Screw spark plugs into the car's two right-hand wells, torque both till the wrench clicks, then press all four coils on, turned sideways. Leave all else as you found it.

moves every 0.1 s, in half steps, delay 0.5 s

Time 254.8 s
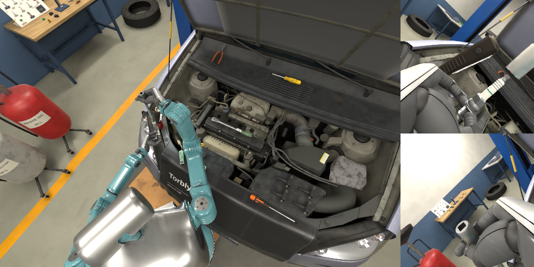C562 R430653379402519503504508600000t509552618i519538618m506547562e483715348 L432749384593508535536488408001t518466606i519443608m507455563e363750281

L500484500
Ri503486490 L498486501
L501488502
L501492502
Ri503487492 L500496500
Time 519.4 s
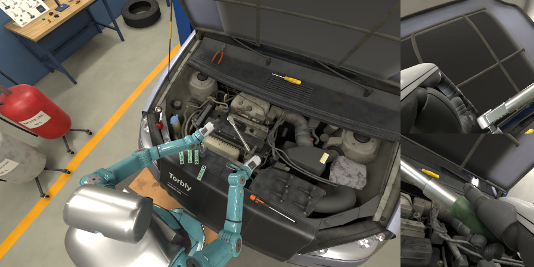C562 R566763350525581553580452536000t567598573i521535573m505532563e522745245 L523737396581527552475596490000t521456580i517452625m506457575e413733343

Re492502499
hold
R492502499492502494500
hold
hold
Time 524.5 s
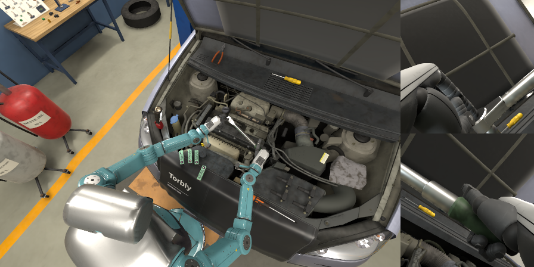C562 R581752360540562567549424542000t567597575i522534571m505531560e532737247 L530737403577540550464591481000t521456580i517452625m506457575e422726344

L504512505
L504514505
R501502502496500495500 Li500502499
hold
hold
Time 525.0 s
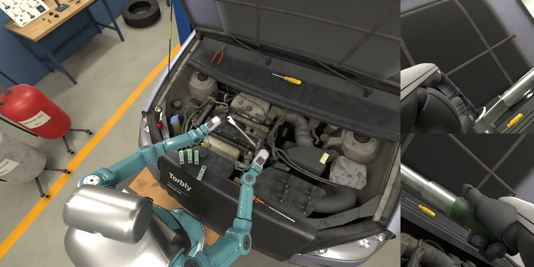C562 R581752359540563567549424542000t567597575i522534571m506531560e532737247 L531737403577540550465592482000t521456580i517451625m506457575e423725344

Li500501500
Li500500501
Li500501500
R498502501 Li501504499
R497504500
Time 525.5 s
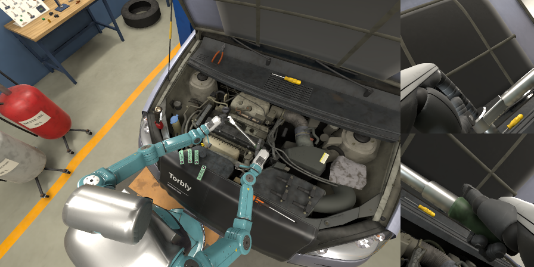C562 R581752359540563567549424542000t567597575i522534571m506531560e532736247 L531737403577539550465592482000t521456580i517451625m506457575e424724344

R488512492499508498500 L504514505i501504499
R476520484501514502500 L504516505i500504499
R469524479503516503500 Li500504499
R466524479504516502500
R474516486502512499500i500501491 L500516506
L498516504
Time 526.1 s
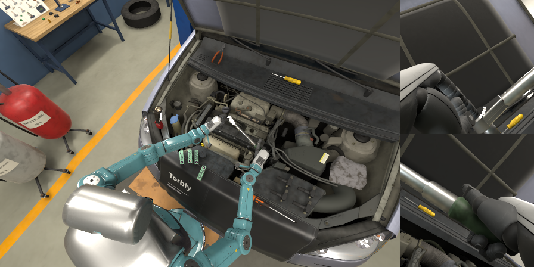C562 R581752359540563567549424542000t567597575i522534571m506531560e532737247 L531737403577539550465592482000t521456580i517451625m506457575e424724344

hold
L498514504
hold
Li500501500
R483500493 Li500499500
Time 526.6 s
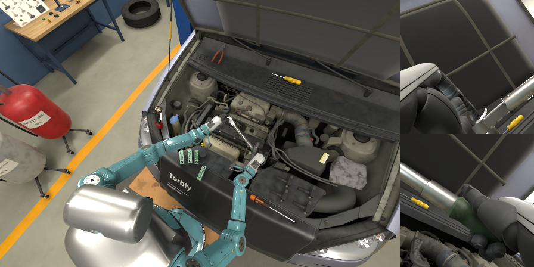C562 R577757356544563564558426533000t567597575i522534572m505532561e527742245 L532737403577539550465592482000t521456580i518454624m506457575e424724344

R478506490500506494500
R473514487502508496500
R470516487502510496500 L498514504i500501500
R471516488502510496500
R475510490500508494500
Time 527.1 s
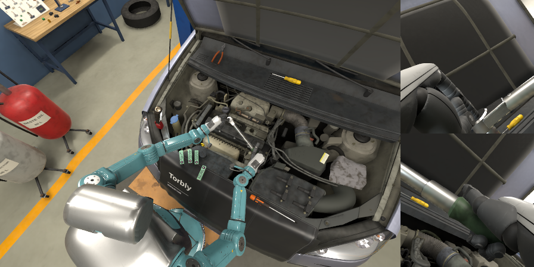C562 R577757356543563564559426533000t567597575i521534572m505532561e527742245 L531737403577539550465592482000t521456580i517454624m506457575e424725344

Li500501500
hold
hold
R479508492498506494500
R475512490499508496500
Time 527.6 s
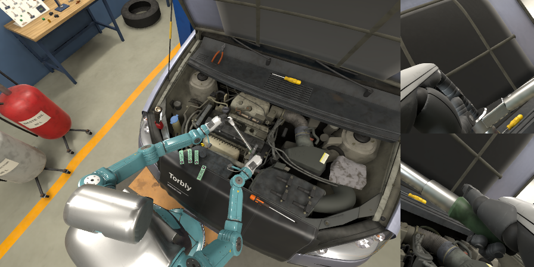C562 R574760354543564563563428529000t567597575i521534572m505532561e524744245 L531737403577539550465592482000t521456580i517452625m506457575e423725344

R471516488499510496500
R472516490498510494500
R476510491498508494500
R481506493
Li500502499
hold
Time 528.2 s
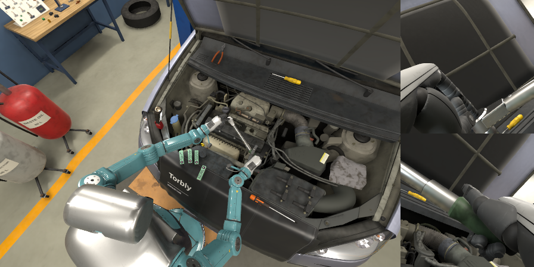C562 R573761354543565563566430528000t567597575i521535572m505532561e522745245 L531737403577539550465592482000t521456580i517452625m506457575e423725344

hold
R479508492496506490500
R474514491496510493500
R470516489498510494500
R471516491498510494500
R476512491
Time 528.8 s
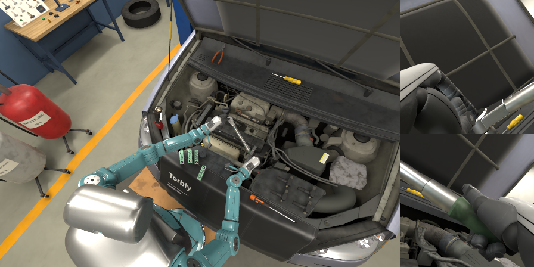C562 R571763353542566562569432526000t567597575i521535572m505532561e521746245 L532737403577539550465592482000t521456580i517452624m506457575e424725344

hold
Li500501500
hold
Li500499500
Li500501499
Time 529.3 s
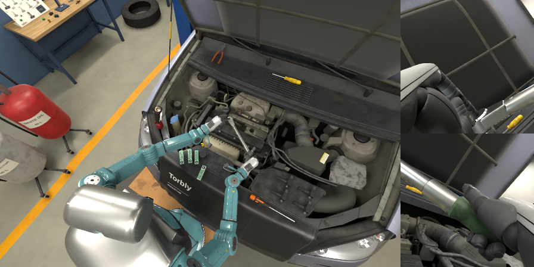C562 R569765353541567562572434523000t567597575i521535572m505533562e519747245 L532737403577539550465592482000t521456580i517452624m506457575e424724344

R485504495
R500494500492498485500 Li499500500
R515484508489492481500
R525478513489488478500
R529476515489486478500 Li500503499
R533476519487486479500e538470510
R533478522487486482500 L503514503i501504498
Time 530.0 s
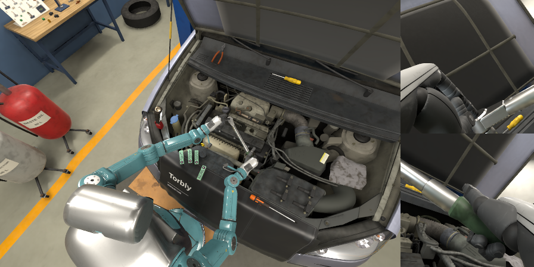C562 R569765353541567562572435523000t567598575i521535572m505533562e518747246 L532737403577539550465592482000t521456580i517452625m506457575e424725344

R523488517489492488500 L504514505i501505498
R509498508491498492500
L504518505
hold
R502506506
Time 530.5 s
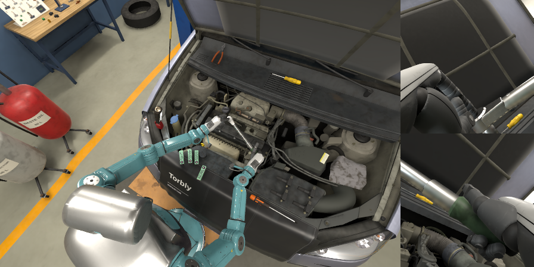C562 R576758357539566564560429537000t567597575i521534572m505532561e526742246 L531737403577540550465592482000t521456580i517450625m506457575e424724344

hold
R501506504
R494514500496506498500 L504520505
R485522495501510502500 Li500501499
R479528492505510503500 Li500501499
R479524492505510503500 Li500500499
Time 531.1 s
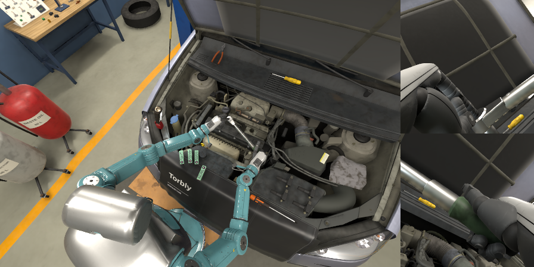C562 R578757358539566565557428539000t567597575i522534571m506532561e529739247 L531737404577539550465592482000t521456580i517452624m506457575e425724344

R485516495502506499500 L501520504
L500520506i500499500
R493504498 L500518506
L498518504i499498500
Li499497500
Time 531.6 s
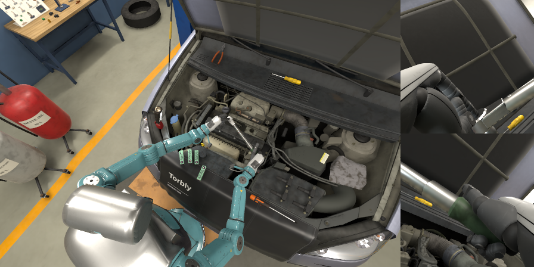C562 R575760357539564567562428532000t567597575i521534571m505532561e525743246 L532737404577539550465592482000t521456580i517453624m506457575e425723344

Li499497500
R492504497498504494500 Li499496500
R486510496500504497500
R479518494504504502500 Li499496500
R476522494505506503500 Li499496500
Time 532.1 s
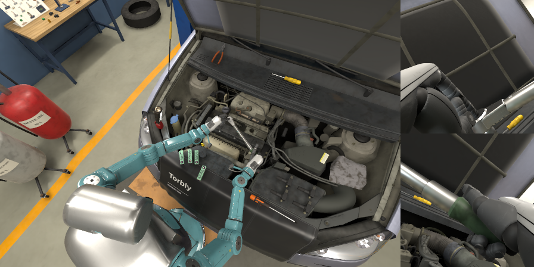C562 R575762356539564567563429531000t567597575i521534571m505532561e524744246 L532737403577539550465592482000t521456580i517452624m506457575e424724344

R476522494507506502500 Li499496500
R479516494 Li499495501
hold
L497514508
L497514508
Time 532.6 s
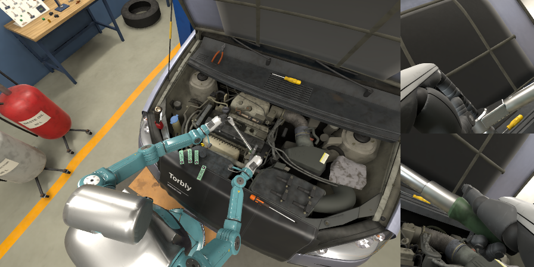C562 R573764356537563568567431528000t567597575i521534572m505532561e522745246 L532737403577539550465592482000t521456580i517451625m506457575e424724344

hold
Li499496500
R485502495 Li499496500
R482508495502504496500
R476514494504504499500 Li499497500
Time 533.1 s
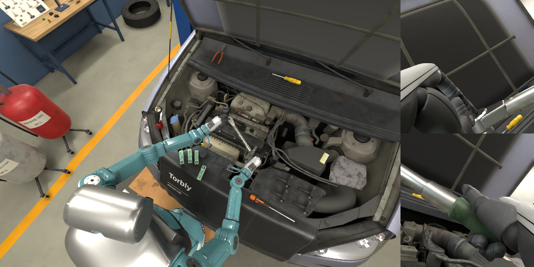C562 R572766356536563569569433526000t567597576i521534571m505532561e520746247 L532737403577539550465592482000t521456580i517450625m506457575e424725344

R473518494506504500500 Li499497500
R472518495506504500500 Li499497500
R475514495 Li499497500
R479508494503504495500
Li499498500
hold
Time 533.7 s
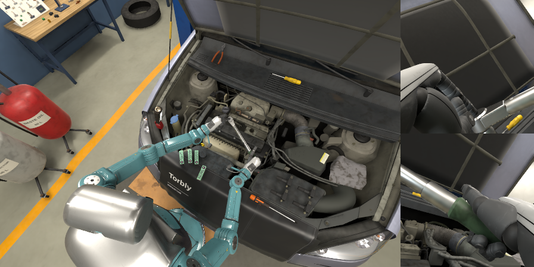C562 R571767356534563570572435524000t567596576i521534571m505532560e519746247 L532737403577539550465592482000t521456580i517449625m506457575e424725344

hold
R476510494503504495500
R471516494506504498500
R468522494506506500500 Li500499500
R469522495506506500500
hold
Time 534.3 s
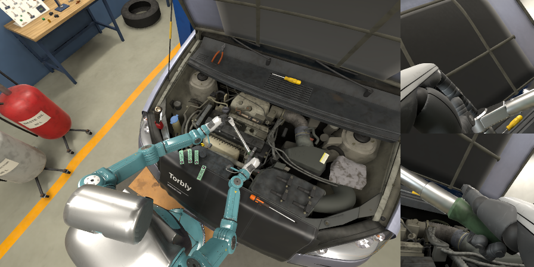C562 R570769356532563571574437522000t567596576i521534571m505532560e518747247 L532737403577539550465592482000t521456580i517449625m506457575e424724344

Li499499499
Li499500499
L495518512
L494518511
L494518511
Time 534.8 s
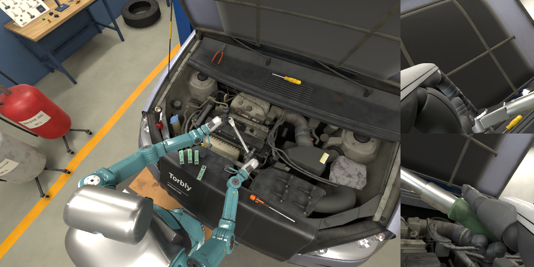C562 R568771356531562572577440520000t567596576i521534571m505533560e516748247 L532737403577539550465592482000t521456580i517449626m506457575e424724344

hold
R479508497 Li500500499
R476512494505508490500 Li500500499
R471514494507512486500 Li500501499
R468516494510514484500
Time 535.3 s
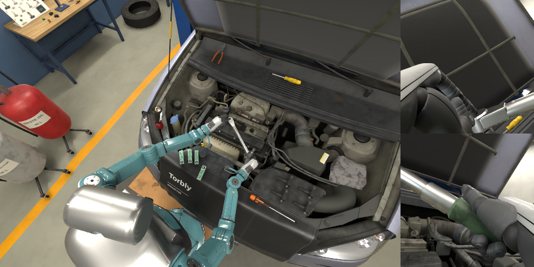C562 R568772356530562572578440519000t567596576i521534571m505533560e516748247 L532737402578539549465592482000t521456580i517449625m506457575e424724344

R468514494510512484500
R472514495507510486500 Li500501499
Li500501499
hold
Li500501499
hold
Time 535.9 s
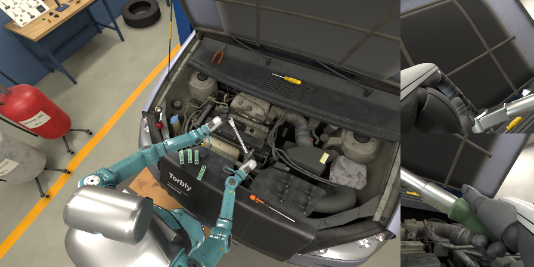C562 R566772355535559573577437513000t567596576i521534571m505532559e513749248 L532737402578539550465592482000t521456580i517449625m506457575e424724344

hold
R476512494504510486500
R472514492507514483500
R468516491507516481500
R467516492507516481500
hold
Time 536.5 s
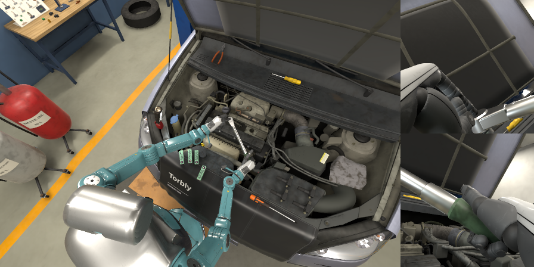C562 R565773355537556574576436510000t567596577i521534571m506532559e512749249 L532737402578539550465592482000t521456580i517449625m506457575e424724344

hold
hold
L494518511
R479510497
hold
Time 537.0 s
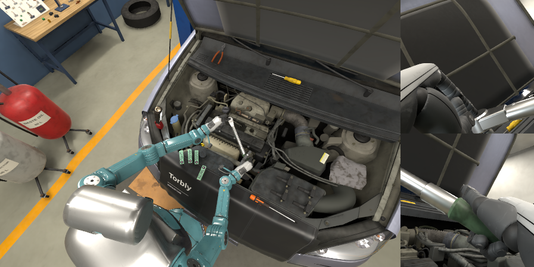C562 R563773355545551574574432502000t567596577i521534570m506532558e509749250 L532737402578539550465592482000t521456580i517449625m506457575e424724344

hold
R478510496499508487500
hold
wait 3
R502492499491498484500
R524472503484488479500 Li499501499
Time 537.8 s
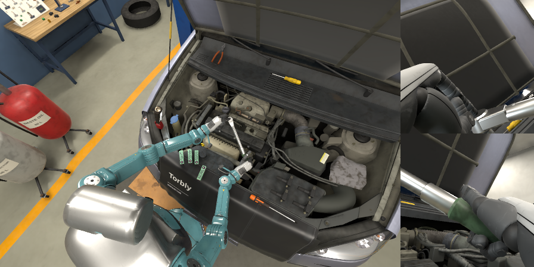C562 R563773355545550574573432502000t567596577i521534570m506532558e509749251 L532737403578539550465592482000t521456580i517449625m506457575e424724344

R535458507480484477500
R539454511480482477500
R544450517479480479500 Li500502499
R547450523477478480500
R545450530479478482500 L502520506
R540450537477476483500 Li500503498
R538450541476476484500
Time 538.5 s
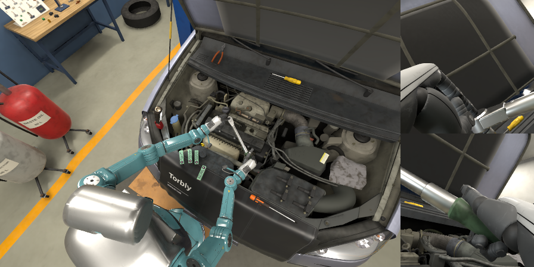C562 R568768356540554574569429515000t567596577i522534571m506532558e515748248 L531737403577539550465592482000t521456580i517449625m506457575e424724344

R535450546476476484500
R531452550477476486500 L504518502
R525456550477478486500 L504520502
R513472536
R501490523490496495500
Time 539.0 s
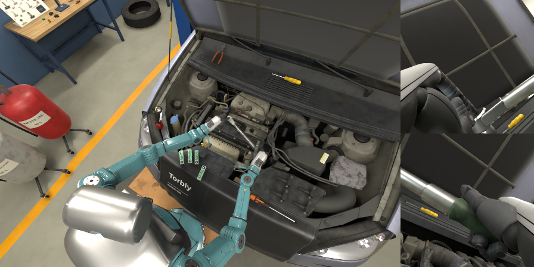C562 R580755361533561572553425539000t568595577i521534571m506532558e528739249 L531737404577539550465592482000t521456580i517449625m506457575e424724344

hold
hold
hold
R483516499498508501500
R474528486501514504500
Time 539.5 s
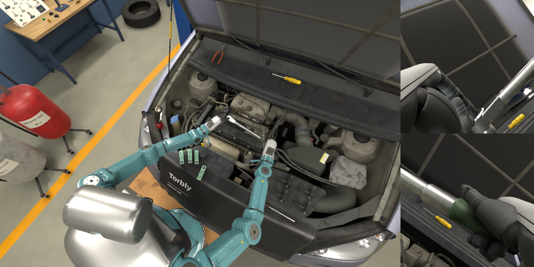C562 R588744370527567569536427558000t568595577i521534571m506532559e540720257 L531737404577539550465592482000t521456580i517449625m506457575e425724344

R469534477505518506500e492542464
R467530478505518506500e488540468 Li500502499
R474518486503512503500 Li500500499
R482508495499506498500 L501518502
Li499498500
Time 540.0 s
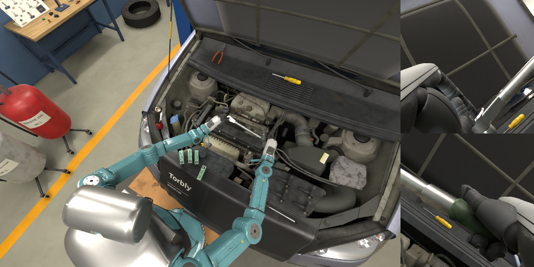C562 R588744369528567569537427557000t568595577i521534571m506532559e540721256 L531737404577539550465592482000t521456580i517449625m506457575e425724344

L498516501
Li499497500
Li499497500
R482500497 Li499497500
R476504491500508497500 L500514503i499496500
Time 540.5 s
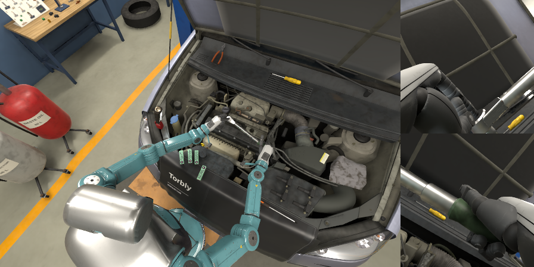C562 R585750364531566568546427550000t568595577i521535573m505533561e538728251 L531737404577539550465592482000t521456580i517452624m506457575e424724344

R471508483502512499500
R466510476502514499500 Li499496500
R466508476503514497500 Li499495501
R469504482503510497500 L498512501
Li498494501
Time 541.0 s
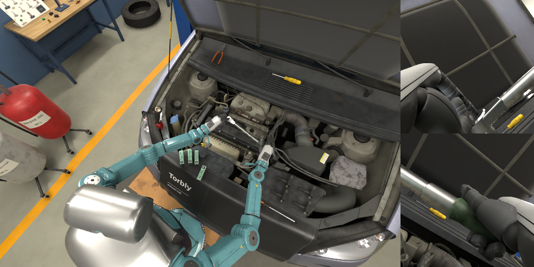C562 R585750364530566568546427550000t568595577i521535573m505533562e539728250 L531737403577539550465592482000t521456580i517451625m506457575e423725344

R479498492
Li498494501
hold
L497510503
hold
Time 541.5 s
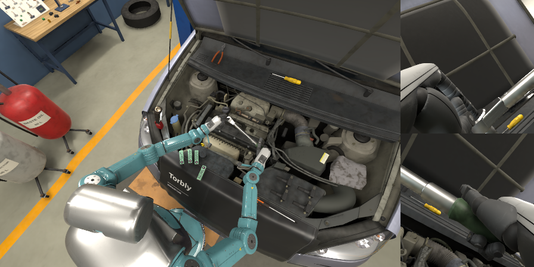C562 R582752361534566567552428545000t568595577i521536574m505533562e537732247 L531737403577540550465592482000t521456580i517451625m506457575e423725344

hold
R471502485503510495500
R463508479505514496500
R458510476506514498500
R459508477506514498500
R466504482
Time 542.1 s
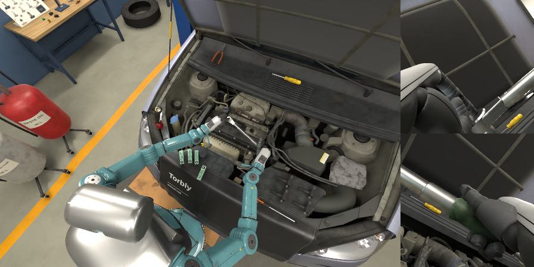C562 R582752361534567567552428545000t568595577i521536573m505533562e537732247 L531737403577540550464592482000t521456580i517450625m506457575e423726344

hold
Li499496500
Li499496500
Li499497500
Li499497500
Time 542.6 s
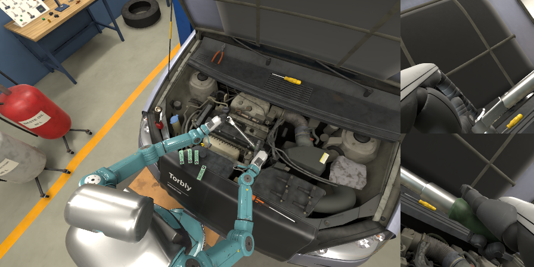C562 R578754358537566566557428539000t568596577i521536573m505533562e534736245 L531737403577540550465592482000t521456580i517449625m506457575e423725344

R475500490502506493500 Li499497500
R468504485503510495500 Li499497500
R460508479505512496500 Li499497500
R456510477507514496500e475526487
R456512480506514495500e472526490 Li499498500
R463506485505510493500 Li499498500
R470502487 Li499498500
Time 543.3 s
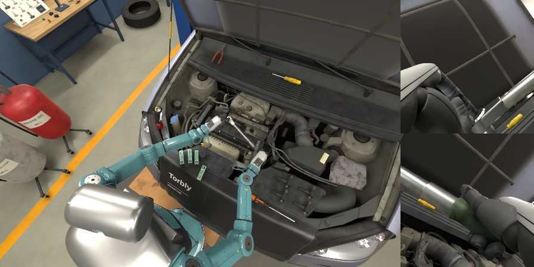C562 R578755358538566565558428539000t568596576i521536573m505534562e534737245 L531737403577540550465592482000t521456580i517449625m506457575e423725344

R474498488502506493500 Li499498500
Li499499500
hold
hold
R494486502499494487500
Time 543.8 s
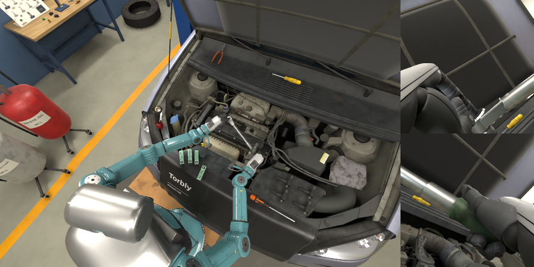C562 R574757355540565564563429533000t568596576i521536573m505534562e530740244 L531737403577540550465592482000t521456580i517449626m506457575e423725344

R513472515494486484500 Li499499499
R520466523491480481500
R524464527490480482500 Li500500499
R527466534490480485500 L501512502i500501499
R530466540490478485500
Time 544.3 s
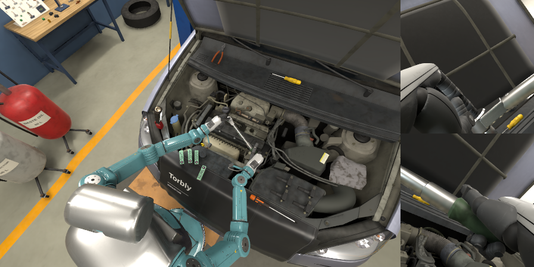C562 R574757355539566564563430533000t568596576i521536573m505534562e530740244 L531737403577540550465592482000t521456580i517449625m506457575e423725344

R531468545488478486500 L504514502i500502499
R531468550485478489500 L503516503i500502499
R528470553485478489500 L503518503i500502499
R525470553485478489500 Li500502499
R512482538489486491500 L504518502i500503498
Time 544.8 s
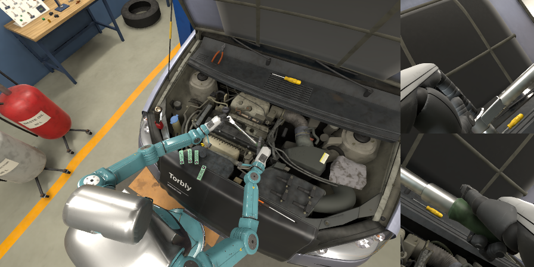C562 R583749362533566567547427550000t568595577i521534572m505532560e538730247 L531737403577540550465592482000t521456580i516448626m506457575e423725344

R503492521
R496502511 Li500503498
R496502511495502497500
Li500504498
L504520502
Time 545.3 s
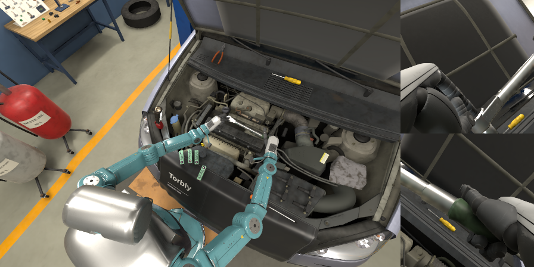C562 R591741373524570568529428563000t568595577i521534571m506532559e540714262 L531737404577539550465592482000t521456580i516448626m506457575e424724344

hold
hold
Li501504498
L505522503i501505498
L507524505
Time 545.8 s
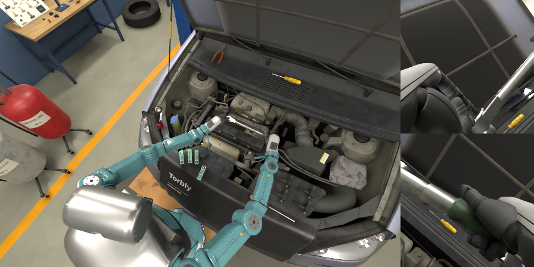C562 R591740374524570567529429564000t568595577i521534571m506532559e540712264 L531737404577539550465592482000t521456580i517448626m506457575e425724344

L507526505i501505498
hold
L507528505
hold
hold
R484522490501514502500
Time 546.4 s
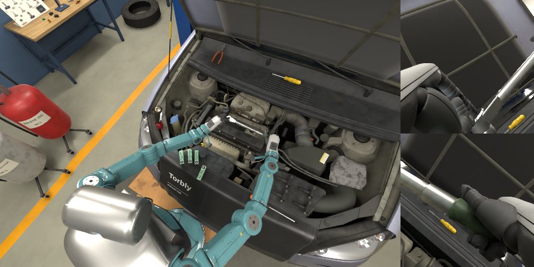C562 R591740373525570567529429564000t568595577i521534571m506532559e540712265 L531737404577538550466592482000t521456580i517449625m506457575e426723344

R471536470505526506500
R463544458508532506500e495578430
R460538460508532506500
R469524474504524502500 L501530504
R478510487 L498528504i500500499
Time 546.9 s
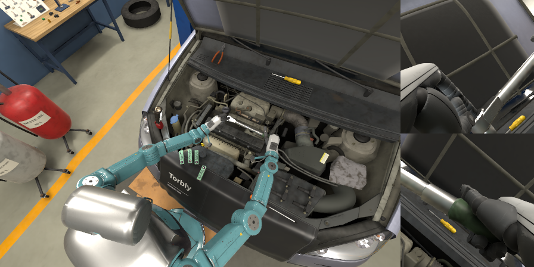C562 R591740373525570567529428563000t568595577i521534571m506532559e540712265 L531737404578538550466592483000t521456580i517450625m506457575e426722344

L497526505i499499499
L497524505i499499500
L497522505i499498500
Li499498500
Li499497500
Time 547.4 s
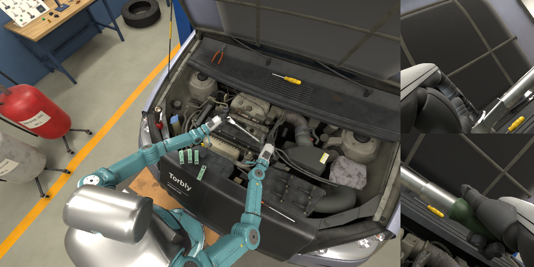C562 R586748365533568565547428551000t568596576i521536574m504534563e539726252 L532736404578538550466592483000t521456580i518453624m506457575e426723344

R479502492 Li499496500
R474506486503510495500
R469512479505516496500 Li499495501
R465516475506520498500 Li499495501
R465514475506520498500 Li499494501
R470508481
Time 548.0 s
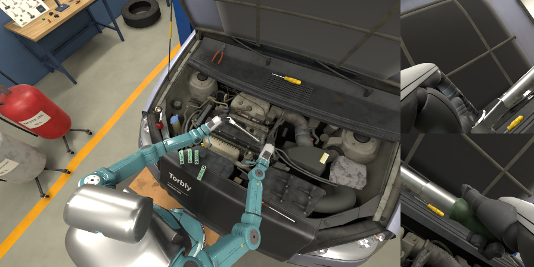C562 R586749365533569565547428552000t568596576i521536574m504534564e539726252 L532737403578539550465592482000t521456580i517453624m506457575e424724344

R477504489502510493500 Li499494501
hold
hold
R471506485503512495500 Li499494501
R465512478505516496500 Li499495501
